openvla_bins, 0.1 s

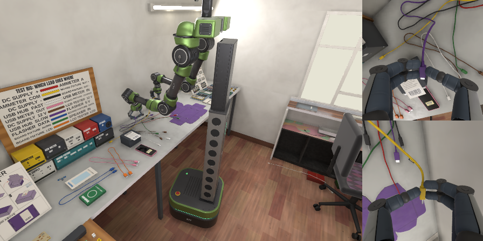R -271 -220 1949, -37 63 68, -68 -69 26, 5, tips 0 -12 127, 12 10 131, -12 10 130. L -378 -15 1602, -21 80 56, 92 -3 40, 8, tips 0 13 128, 12 -12 131, -12 -12 131. Base. Camera 1757, 2 -86 -50

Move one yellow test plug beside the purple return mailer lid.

136 136 140 122 131 120 0 128 128 128 128 128 128 128 128 128 128 128 128 128 128 128 0 128 128 128 128 128 128 128 128 128 128 128 128
